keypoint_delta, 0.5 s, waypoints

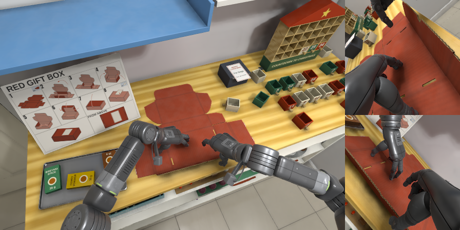R 161 705 308, -9 99 13, -63 -15 76, 51, tips 16 2 123, 15 93 124, 6 44 75, -10 41 66, -21 39 60. L 17 780 367, 0 100 7, -94 3 -34, 96, tips 15 13 122, 23 -106 124, 6 -106 125, -10 -40 66, -22 -39 60. Base. Camera 795, 1 83 56, 100 -2 0

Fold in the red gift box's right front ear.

R526497502523501503471502473t500492502i500506501m500500500r500500500l500500500 L499515500501497497487505493t500495501i500500500m500514503r500500500l501501500 B500500500
